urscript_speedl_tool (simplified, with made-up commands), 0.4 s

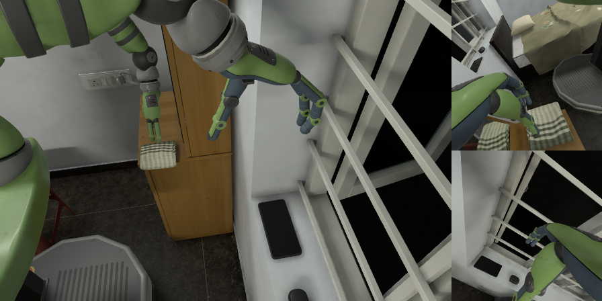R 40 341 339, 0 100 0, 99 0 15, 118, tips 15 -28 141, 23 110 144, 6 110 144. L -274 792 783, -10 99 8, -30 -10 95, 48, tips 15 -10 146, 24 -72 144, 6 -73 143. Camera 1620, -2 76 66, 100 3 0

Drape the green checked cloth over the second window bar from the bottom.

right: speedl(in_tool([0.002, 0.000, 0.000, 0.00, 0.00, 0.00]), a=5)
right: rq_move(0)
right: set_thumb([0.000, 0.000, 0.000])
right: set_index([0.000, 0.000, 0.000])
right: set_middle([0.000, 0.000, 0.000])
left: speedl(in_tool([0.004, 0.008, 0.123, 0.15, -0.12, 0.22]), a=5)
left: rq_move(151)
left: set_thumb([0.000, 0.000, 0.000])
left: set_index([0.000, 0.000, 0.000])
left: set_middle([0.000, 0.000, 0.000])
